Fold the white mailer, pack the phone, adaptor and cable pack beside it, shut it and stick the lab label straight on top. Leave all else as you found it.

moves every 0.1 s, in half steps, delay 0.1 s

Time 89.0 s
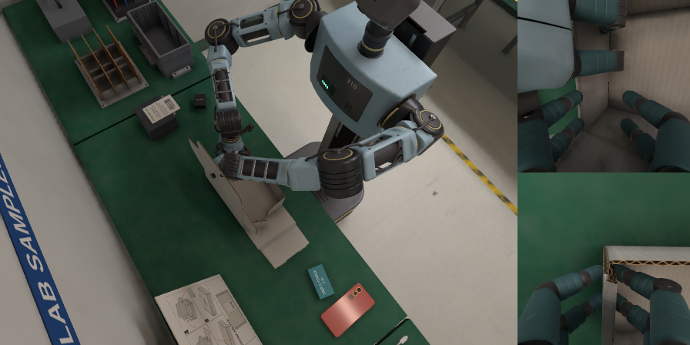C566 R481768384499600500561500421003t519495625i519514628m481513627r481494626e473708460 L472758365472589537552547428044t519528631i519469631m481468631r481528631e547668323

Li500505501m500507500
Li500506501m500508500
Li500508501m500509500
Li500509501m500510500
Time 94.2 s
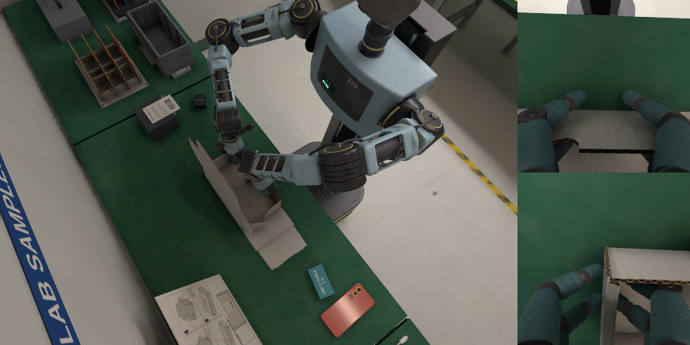C566 R481768384500600500562500421008t519492628i519516629m481514628r481492627e473708459 L511771359522596515558499419040t519528631i519473631m481472631r481528631e547666325

Li500499500m500494502
Rm500498499r500504498
hold
Li500498500
Lm500493502
hold
hold
hold
hold
Li500498500m500492502r500503501
hold
hold
hold
Lm500491502r500504502
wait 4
Lm500491502
hold
Lm500490502
hold
hold
hold
Lr500505501
hold
hold
Lm500489502
L491514490501498496500
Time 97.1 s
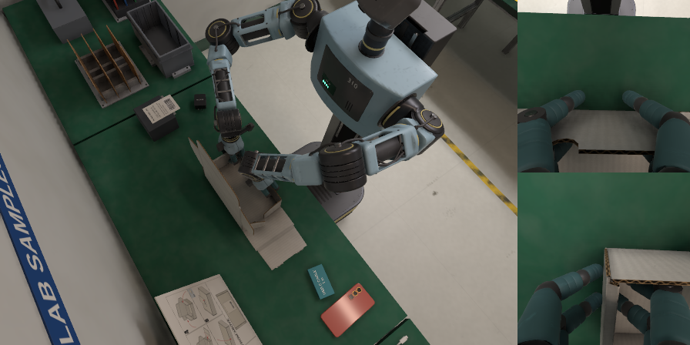C566 R482768384500600500562500421008t519492628i519516629m481514628r481492627e473708459 L511771359521596515558500419041t519528631i519472631m481473631r481528631e547666325

L496504493492502510500r500505502
L501482494485502522500
Ri500495498 L504448499481502527500m500490502
L509414504483500526500m500498501r500500499
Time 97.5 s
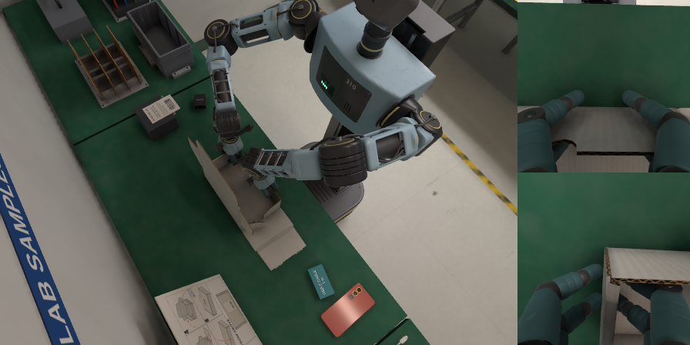C566 R481769384500600500562500421007t519492628i519515628m481514628r481492627e473708459 L510770358513599509557500418042t519528631i519470631m481465633r481532632e548661327

L512392508486500522500t500497499i500504499m500505498r500493498
L500394500491500516500t500491498i500514497m500516496r500483496
L468410487499500513500t500501500i500501500m500505498r500498499
L436434480509500514500t500503501m500503500
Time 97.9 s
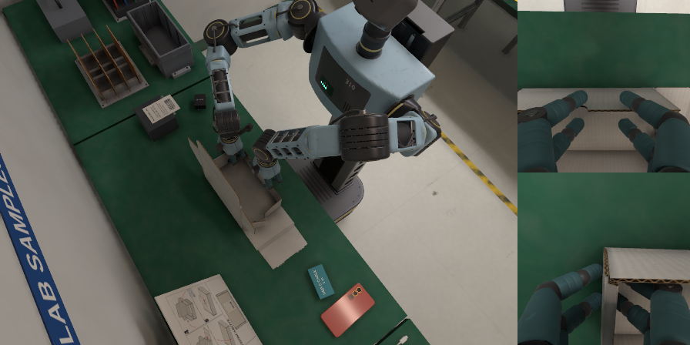C566 R481769384500600500562500421007t519492628i519515628m481514628r481492627e473708460 L510754358500600501557501418030t519523630i519477630m481471631r481523630e555644332

Rt500505499i500490498m500494499r500509498 L415464487521500520500
L405486499531502526500
Rr500510497 L401498506536502531500
Ri500491497 L400504511536502533500
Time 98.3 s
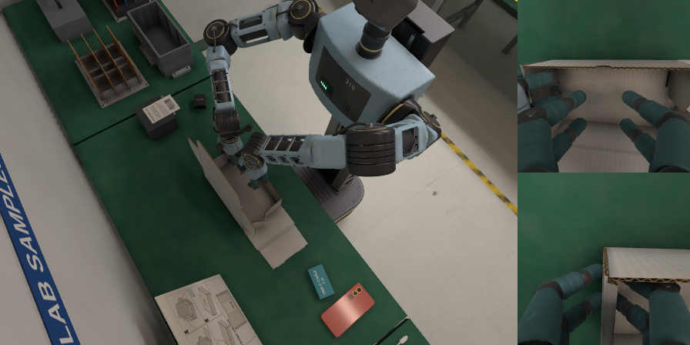C566 R481769384500600500562500421005t519493628i519514629m481513628r481492628e473708460 L496747357489599513556517419039t519528631i519472631m481471631r481528631e558646326

Rm500494498 L399510515536500533500
L401520525531500528500
L407532542521500520500
L425542548511500514500
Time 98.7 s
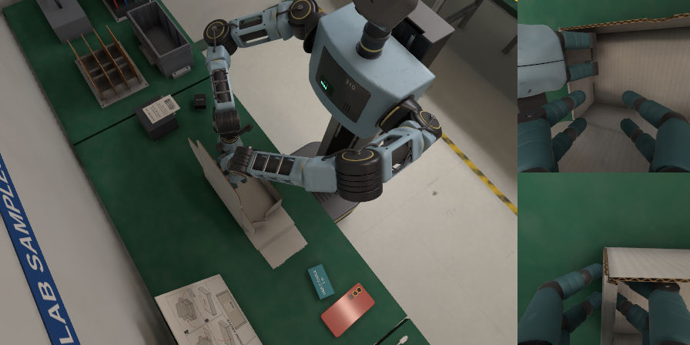C566 R481769384500600500562500421005t519493628i519514629m481513628r481492628e473708460 L479749360474591531551540424040t519528631i519472631m481471631r481528631e555658319

Ri500491496 L451542538
L478538521
L495532507
Rt500503499 L502528500
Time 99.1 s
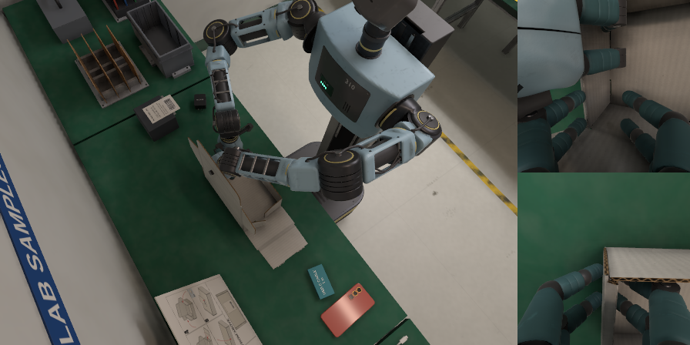C566 R481769384500600500562500421005t519493628i519514629m481513628r481492628e473708460 L470756366471589534549545425040t519528631i519472631m481471631r481528631e548667322

L503524497
L505528497
Rr500510495 L503528497
L504528499m500503499
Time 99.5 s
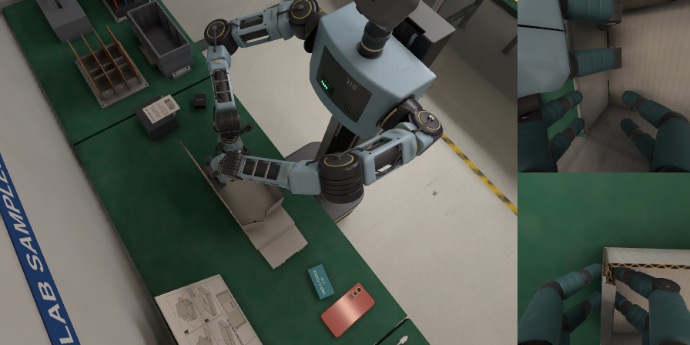C566 R481769384500600500562500421005t519493629i519514629m481513628r481492629e473708460 L471758365469588536548547426044t519528631i519468630m481468632r481528631e548669322

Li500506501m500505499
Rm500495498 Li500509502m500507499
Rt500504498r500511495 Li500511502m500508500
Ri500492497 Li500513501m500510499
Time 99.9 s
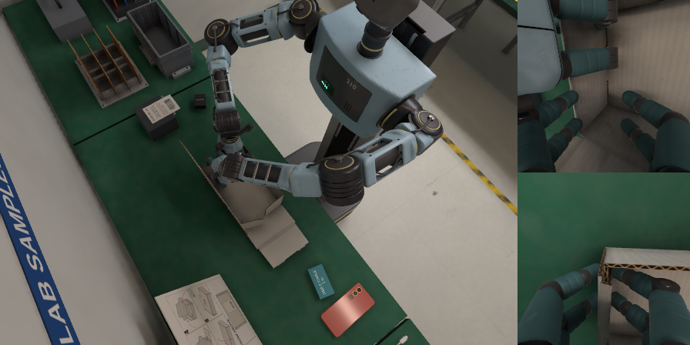C566 R481769384500600500562500421005t519493629i519514629m481513628r481492629e473708460 L471758365469587537548548426048t519528631i519464631m481466631r481528631e549671320

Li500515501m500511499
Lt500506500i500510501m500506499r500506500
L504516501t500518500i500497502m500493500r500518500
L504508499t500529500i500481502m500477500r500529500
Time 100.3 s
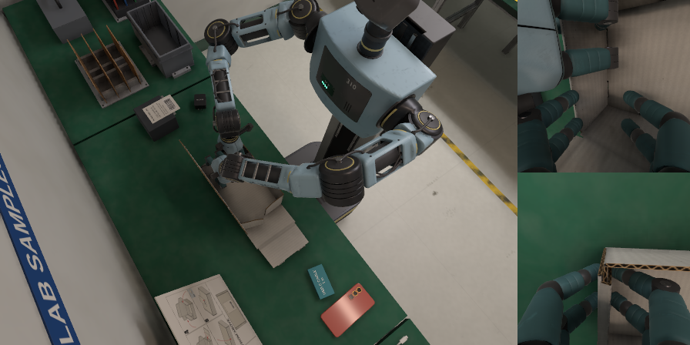C566 R481769384500600500562500421005t519493629i519514629m481513628r481492629e473708460 L471758365469587537548549427051t519531631i519464631m481466632r481531631e549671320

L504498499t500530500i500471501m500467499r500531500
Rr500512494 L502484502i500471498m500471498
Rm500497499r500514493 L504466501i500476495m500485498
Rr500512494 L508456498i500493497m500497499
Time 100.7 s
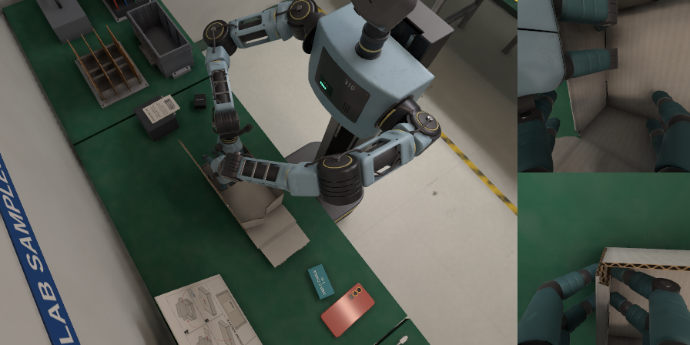C566 R481769384500600500562500421005t519493628i519514629m481514628r481493628e473708460 L471758365470589535549546426112t519564632i519435632m481435631r481562631e549670321

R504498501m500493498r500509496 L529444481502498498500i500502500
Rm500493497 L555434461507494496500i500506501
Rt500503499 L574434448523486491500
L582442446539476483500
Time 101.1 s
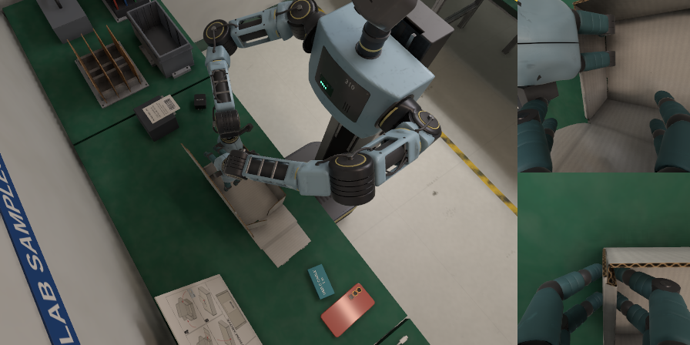C566 R481769384500600500562500421005t519493628i519514629m481514629r481493628e473708460 L476748361470588536551546427112t519565631i519434631m481435631r481565631e553663318

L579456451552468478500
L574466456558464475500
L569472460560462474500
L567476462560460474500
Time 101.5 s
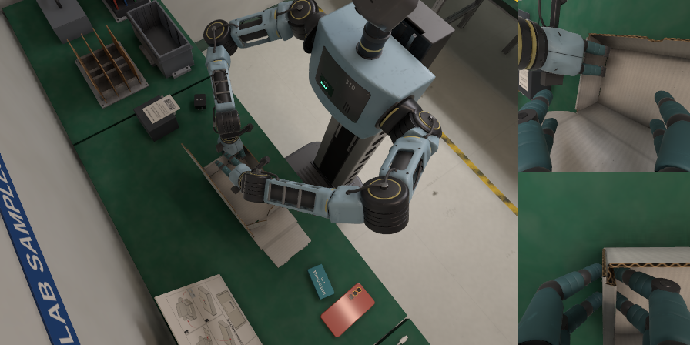C566 R481769384500600500562500421005t519493629i519514629m481514629r481493628e473708460 L488741353472579554568556453112t519565631i519435631m481435631r481565631e568663304

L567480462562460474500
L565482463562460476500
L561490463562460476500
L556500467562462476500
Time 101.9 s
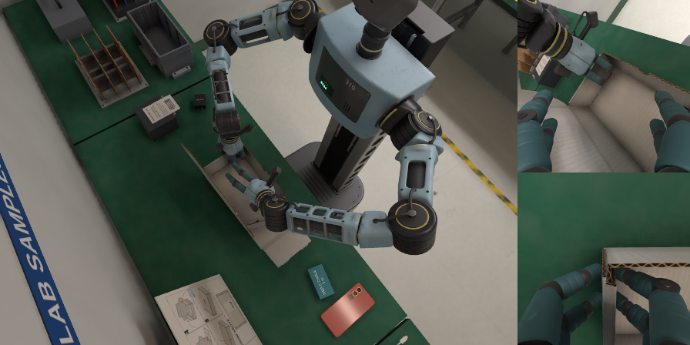C566 R481769384500600500562500421005t519493629i519514629m481514629r481493628e473708460 L499737347467562571583555490112t519565631i519435631m481435631r481565631e584671295

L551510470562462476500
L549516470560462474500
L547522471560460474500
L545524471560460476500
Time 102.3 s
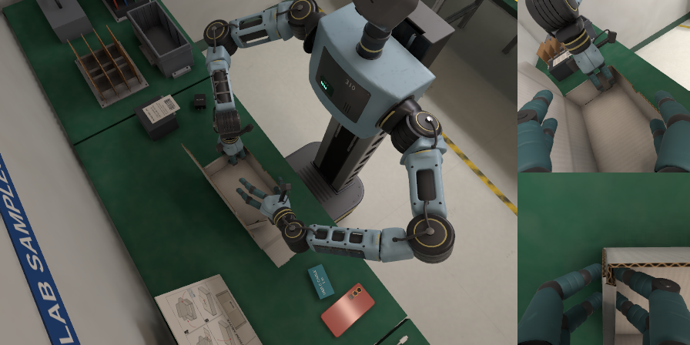C566 R481769384500600500562500421005t519493629i519514629m481514629r481493628e473708460 L507738342457541581588540526112t519565631i519435631m481435631r481565631e597680291

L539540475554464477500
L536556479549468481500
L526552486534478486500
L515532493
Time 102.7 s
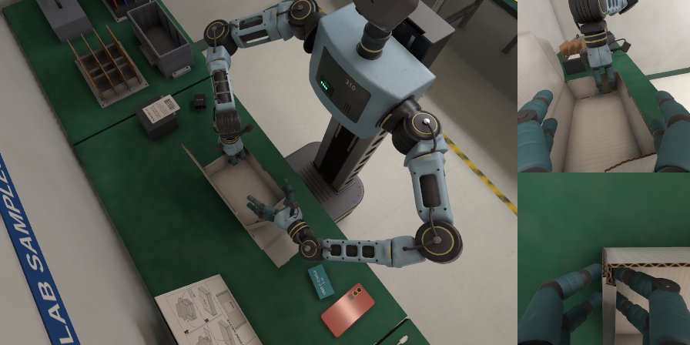C566 R481769384500600500562500421005t519493629i519514629m481514629r481493628e473708460 L513744338445522580583516553112t519565631i519435631m481435631r481565631e607689291

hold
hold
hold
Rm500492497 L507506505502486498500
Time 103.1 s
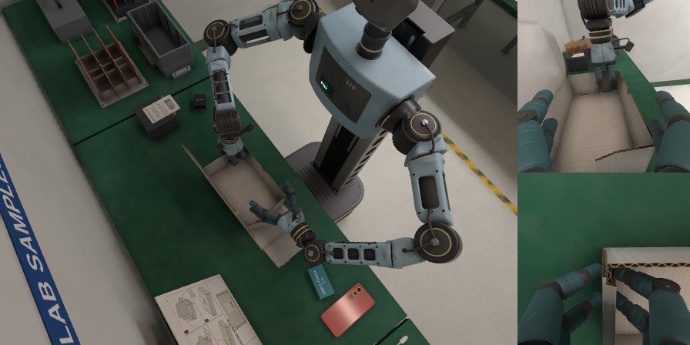C566 R481769384500600500562500421005t519493629i519514629m481514629r481493628e473708460 L514747337442519580582512556112t519565631i519435631m481435631r481565631e608692291

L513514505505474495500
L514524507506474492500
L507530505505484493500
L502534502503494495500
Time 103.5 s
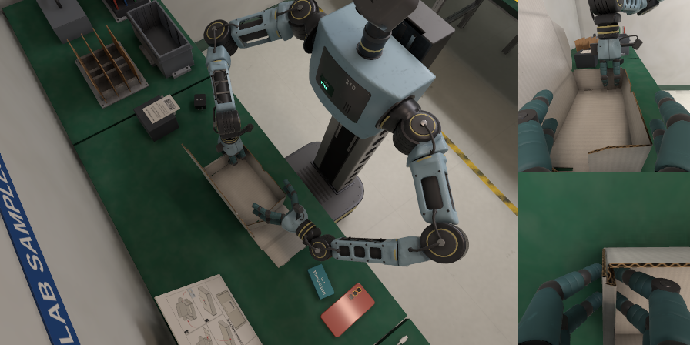C566 R481769384500600500562500421005t519493629i519514629m481514629r481493628e473708460 L515750338434519573575508566112t519565631i519435631m481435631r481565631e612693292

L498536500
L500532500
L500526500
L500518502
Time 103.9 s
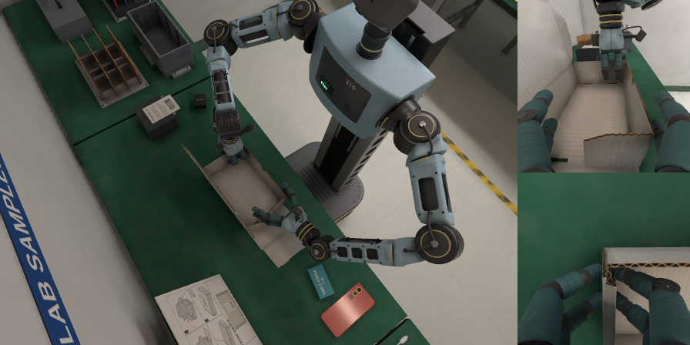C566 R481769384500600500562500421005t519493629i519514629m481514629r481493628e473708460 L515755337433519572574506567112t519565631i519435631m481435631r481566631e611696292

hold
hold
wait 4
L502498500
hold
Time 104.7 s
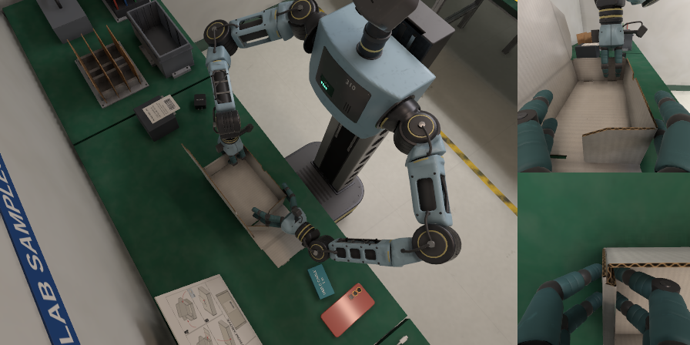C566 R481769384500600500562500421005t519493629i519514629m481514629r481493628e473708460 L515757337433519572574506567112t519565631i519435631m481435631r481565631e610697292

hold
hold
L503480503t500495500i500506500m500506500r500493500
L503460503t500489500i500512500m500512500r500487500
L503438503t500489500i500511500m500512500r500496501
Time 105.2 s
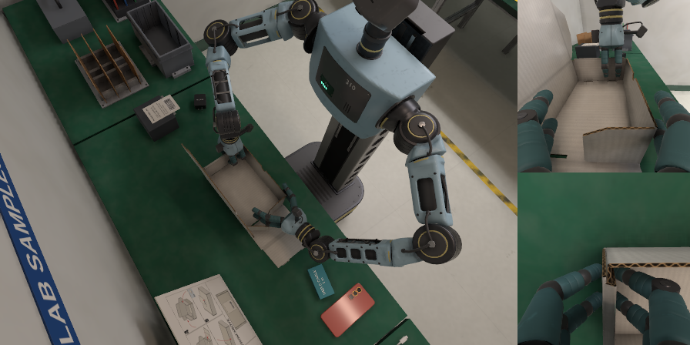C566 R481769384500600500562500421005t519493629i519514629m481514629r481493628e473708460 L515757337433519572574506567111t519564632i519436631m481436631r481564631e610696292

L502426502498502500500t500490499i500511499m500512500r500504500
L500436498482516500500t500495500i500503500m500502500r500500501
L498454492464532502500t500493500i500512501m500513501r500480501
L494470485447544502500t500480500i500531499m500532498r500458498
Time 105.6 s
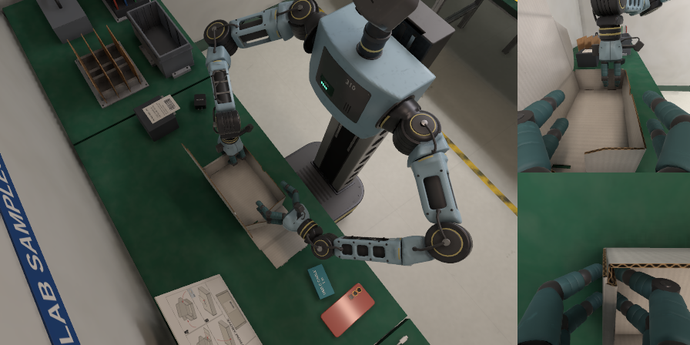C566 R481769384500600500562500421005t519493629i519514629m481514629r481493628e473708460 L516746337435521573576508565085t519550631i519449631m481449631r481561631e614691292

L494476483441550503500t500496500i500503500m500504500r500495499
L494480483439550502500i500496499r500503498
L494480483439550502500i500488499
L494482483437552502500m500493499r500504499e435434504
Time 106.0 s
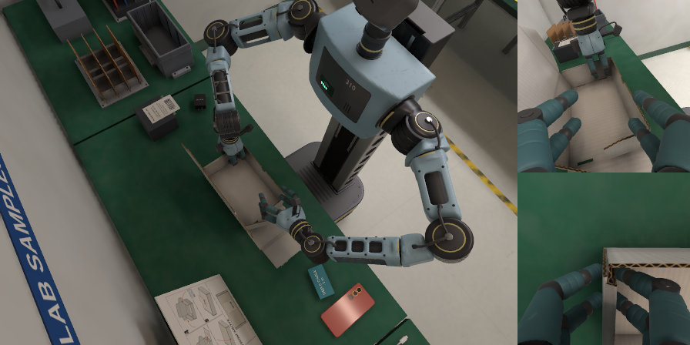C566 R481769384500600500562500421005t519493629i519514629m481514629r481493628e473708460 L515742335454543578589526538066t519542632i519460632m481461632r481542632e608683291

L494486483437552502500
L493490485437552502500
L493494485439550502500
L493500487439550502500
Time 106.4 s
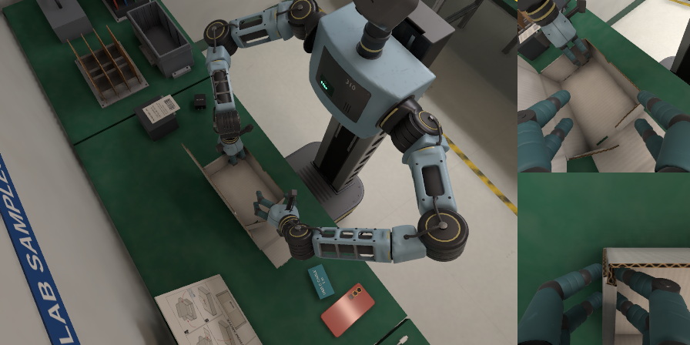C566 R481769384500600500562500421005t519493629i519514629m481514629r481493628e473708460 L514741332475569568594534500074t519545631i519455631m481454631r481546631e599672292

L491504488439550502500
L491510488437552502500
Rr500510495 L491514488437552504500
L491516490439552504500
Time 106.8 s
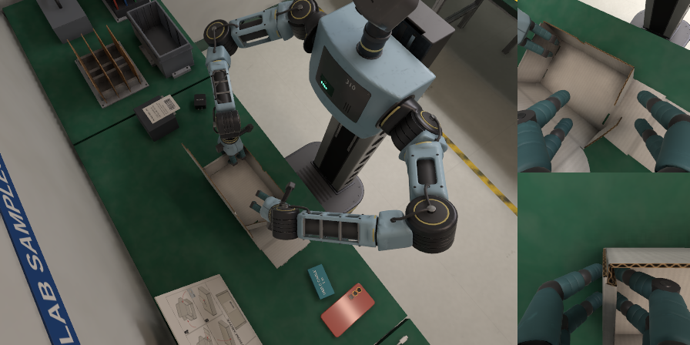C566 R481769384500600500562500421005t519493629i519514629m481514629r481493628e473708460 L513742329491589545588529462074t519545631i519454631m481454631r481546631e589663295

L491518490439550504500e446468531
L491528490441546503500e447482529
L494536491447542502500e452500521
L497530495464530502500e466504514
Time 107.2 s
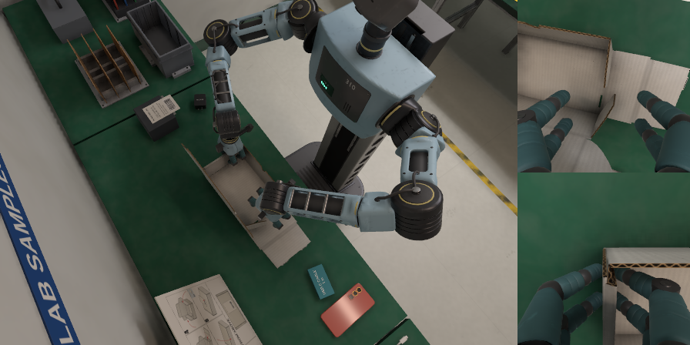C566 R481769384500600500562500421005t519493629i519514629m481514629r481493628e473708460 L512746326497599514571511431074t519545631i519454631m481454631r481546631e580657300

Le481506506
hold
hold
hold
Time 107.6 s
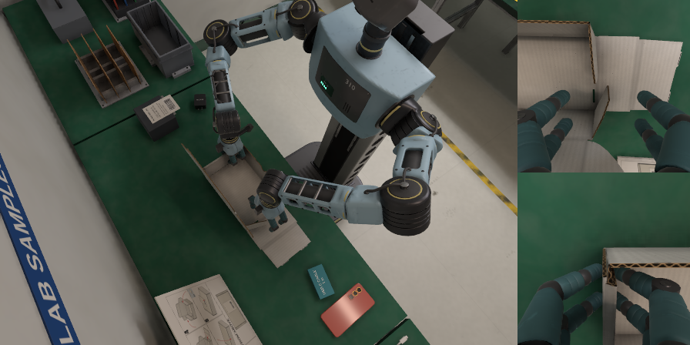C566 R481769384500600500562500421005t519493629i519514629m481514629r481493628e473708460 L511749325497600498562500421074t519545631i519454631m481454631r481546631e576658302

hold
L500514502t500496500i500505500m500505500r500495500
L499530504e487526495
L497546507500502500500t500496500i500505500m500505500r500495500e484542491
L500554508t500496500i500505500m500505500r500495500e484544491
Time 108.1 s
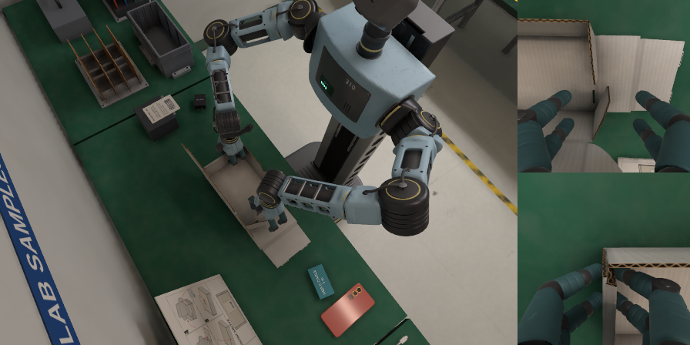C566 R481769384500600500562500421005t519493629i519514629m481514629r481493628e473708460 L511751325497600498562500421069t519542631i519457631m481457631r481543631e575659302

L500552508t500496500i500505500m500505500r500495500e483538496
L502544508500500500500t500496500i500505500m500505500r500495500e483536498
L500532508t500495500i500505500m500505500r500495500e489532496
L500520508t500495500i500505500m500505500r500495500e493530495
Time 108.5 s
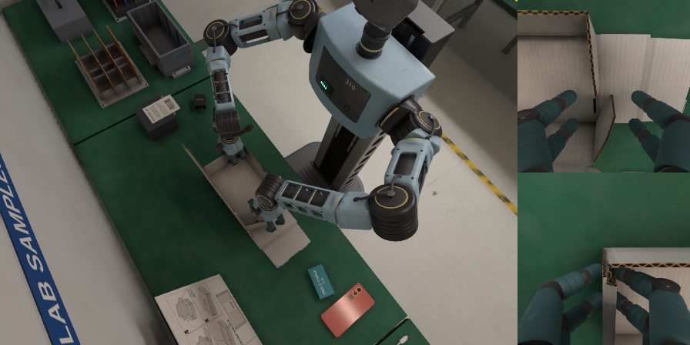C566 R481769384500600500562500421005t519493629i519514629m481514629r481493628e473708460 L511760326498600498561500421059t519538631i519463631m481462631r481538631e572665301

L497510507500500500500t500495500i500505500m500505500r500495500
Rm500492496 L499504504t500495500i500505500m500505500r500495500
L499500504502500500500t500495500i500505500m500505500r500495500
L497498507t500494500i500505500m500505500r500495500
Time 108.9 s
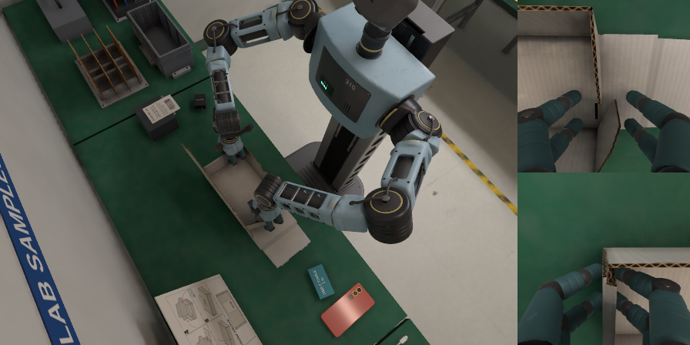C566 R481769384500600500562500421005t519493629i519514629m481514629r481493628e473708460 L510763327498600498561500421048t519532631i519468631m481468631r481532631e572669301

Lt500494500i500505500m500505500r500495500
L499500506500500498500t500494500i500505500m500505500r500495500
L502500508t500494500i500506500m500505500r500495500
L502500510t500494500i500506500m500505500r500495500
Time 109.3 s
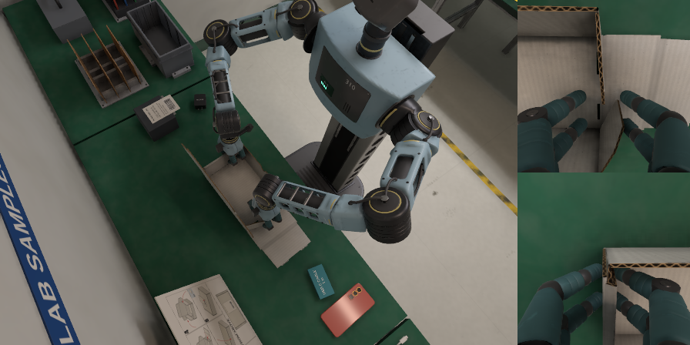C566 R481769384500600500562500421005t519493629i519514629m481514628r481493628e473708460 L510763327499600499561500421035t519525632i519473631m481473631r481527631e571669301

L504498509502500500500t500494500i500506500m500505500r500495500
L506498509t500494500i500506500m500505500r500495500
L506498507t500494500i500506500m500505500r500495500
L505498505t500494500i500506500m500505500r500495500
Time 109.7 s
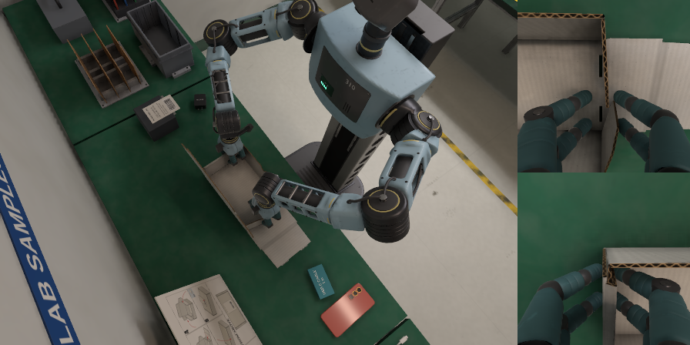C566 R481769384500600500562500421005t519493629i519514629m481514628r481493628e473708460 L510763329499600500561500421021t519517632i519480631m481479631r481521631e570669301

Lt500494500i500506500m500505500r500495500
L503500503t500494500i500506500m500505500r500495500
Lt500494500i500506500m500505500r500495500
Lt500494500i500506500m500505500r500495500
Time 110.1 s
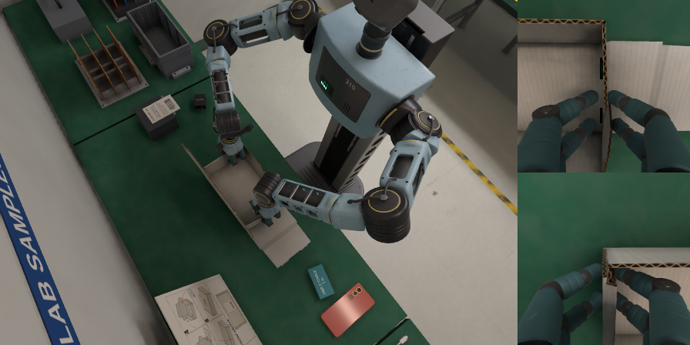C566 R481769384500600500562500421005t519493629i519514629m481514628r481493628e473708460 L510763329499600500561500421007t519510632i519487631m481484631r481516631e571669301

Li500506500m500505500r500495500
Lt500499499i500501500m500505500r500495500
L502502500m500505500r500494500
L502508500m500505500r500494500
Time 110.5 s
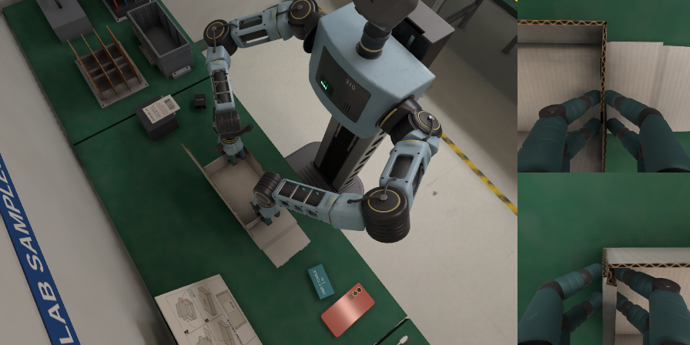C566 R481769384500600500562500421005t519493629i519514629m481514628r481493628e473708460 L510763330499600500561500421000t519507632i519490632m481490631r481511631e571669301

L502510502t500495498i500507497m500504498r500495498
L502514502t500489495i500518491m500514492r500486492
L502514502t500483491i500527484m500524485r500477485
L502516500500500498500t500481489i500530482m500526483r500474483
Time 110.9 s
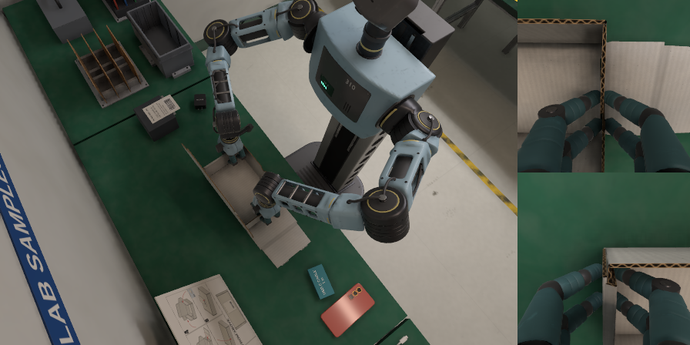C566 R481769384500600500562500421005t519493629i519514629m481514628r481493628e473708460 L510764330499600500561500421000t519505631i519491631m481493631r481507631e570670301

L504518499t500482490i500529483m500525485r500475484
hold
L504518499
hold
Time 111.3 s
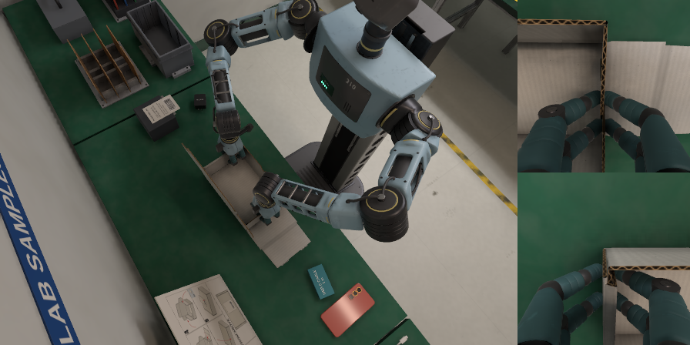C566 R481769384500600500562500421005t519493629i519514629m481514628r481493628e473708459 L510764330500600500561500421000t518505630i519492631m481494630r481506630e570670301

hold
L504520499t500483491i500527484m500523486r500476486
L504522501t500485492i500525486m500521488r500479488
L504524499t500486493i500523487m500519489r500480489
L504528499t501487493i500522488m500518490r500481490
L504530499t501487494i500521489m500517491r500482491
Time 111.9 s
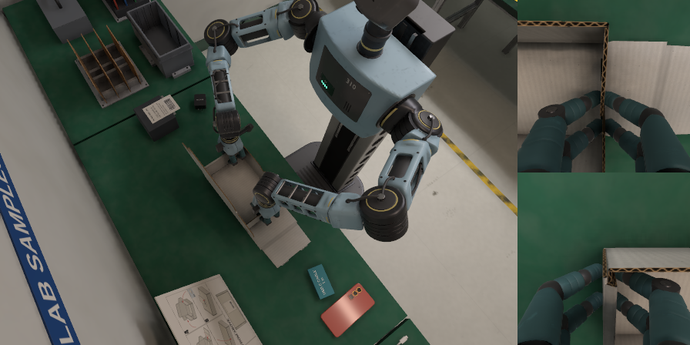C566 R481769384500600500562500421005t519493629i519514629m481514628r481493628e473708459 L510765330499600499561500421000t518505630i519492631m481494630r481507630e569670301

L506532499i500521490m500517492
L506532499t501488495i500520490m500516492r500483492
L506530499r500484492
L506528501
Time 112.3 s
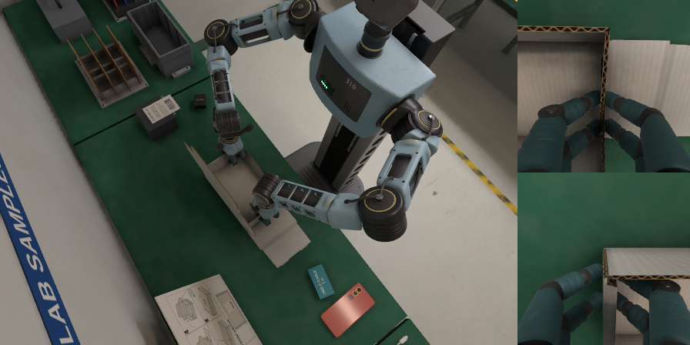C566 R481769384500600500562500421005t519493629i519514629m481514628r481493628e473708459 L510766330499600500561500421000t518505630i519491631m481493630r481507630e569671301

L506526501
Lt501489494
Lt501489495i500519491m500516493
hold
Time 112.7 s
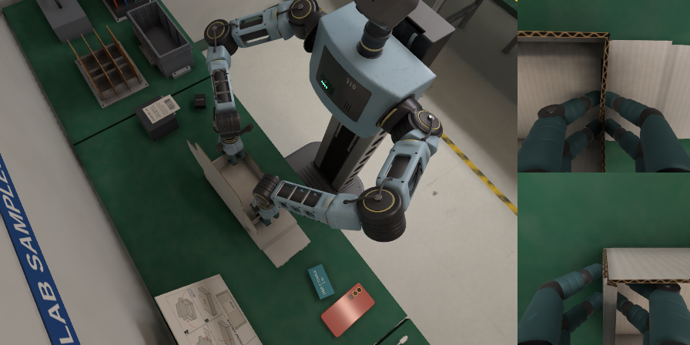C566 R481769384500600500562500421005t519493629i519514629m481514628r481493628e473708459 L510767330499600500561500421000t518505630i519492631m481493630r481507630e569672301

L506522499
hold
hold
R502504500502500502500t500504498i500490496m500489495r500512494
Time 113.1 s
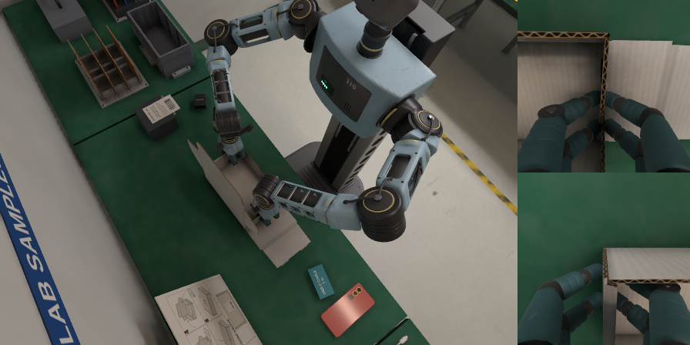C566 R481769384500600500562500421005t519493629i519514629m481514628r481493628e473708459 L510767330500600500561500421000t518505630i519492631m481493630r481507630e569672301

R502508500505500505500i500489496
R502514500505500505500
R502518500508500506500
R502520500
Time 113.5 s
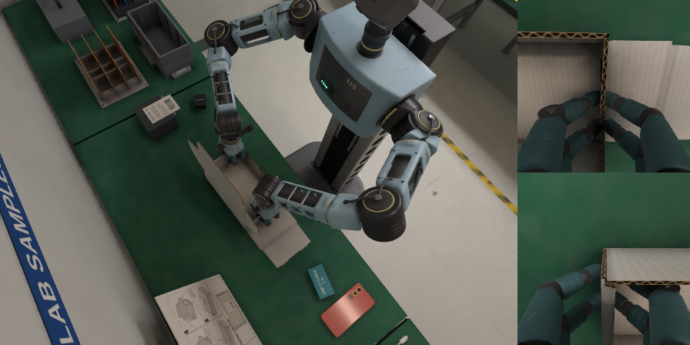C566 R481769384498600502561502421004t519493628i519514629m481514628r481493628e473708458 L510767330500600500561500421000t518505630i519492631m481493630r481507630e569672301

R502522500507500505500
R500524500t500505498i500489496m500492498r500511496
R500524500m500492498r500511495
hold
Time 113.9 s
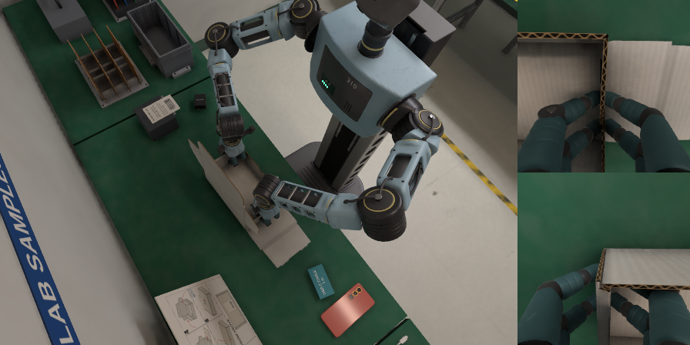C566 R481770384496600505561506421004t519493628i519513628m481513627r481493628e474708456 L510767330499600500561500421000t518505630i519492631m481493630r481507630e569672301

hold
hold
R500514502498498498500t500513493i500479489m500481491r500522487
R498514502495498495500t500521487i500467479m500469481r500532476
R498512502492500494500t500521486i500467478m500469480r500533475
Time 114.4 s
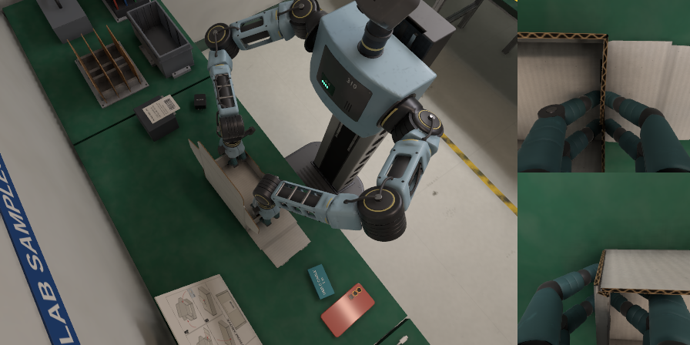C566 R481771384496600505561506421004t519493628i519513628m481513627r481493628e474709456 L510767330499600500561500421000t518505630i519492631m481493630r481507630e569672301

R498510502492500494500t500521487i500467478m500469480
R498510502495500495500
hold
Rt500520488
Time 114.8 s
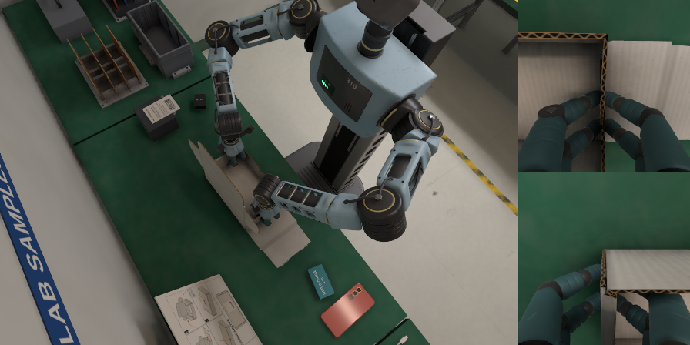C566 R481771384499600500562501421002t519494627i519513628m481512627r481494627e474709459 L510767330499600500561500421000t518505630i519492631m481493630r481507630e569672301

R500510500
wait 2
L504512501t500494498i500510496m500508497r500492497
L502506502t500499500i500499500m500499500r500499500
L502500502t500502500i500498500m500498500r500502500
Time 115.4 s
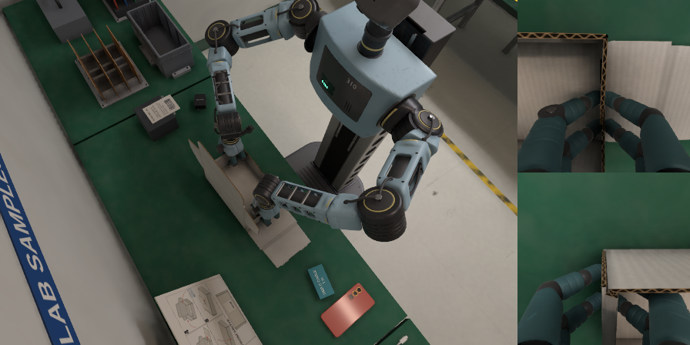C566 R481771384499600500561500421002t519494627i519513628m481512627r481494627e474709459 L510767330500600500561500421000t518505631i519491631m481493630r481507630e569672301

L502492502t500504500i500496500m500496500r500504500
L502468502t500513500i500491500m500490500r500511500
L502444500t501523500i500481499m500479500r500522500
L500422500t501518501i500485500m500484501r500517501
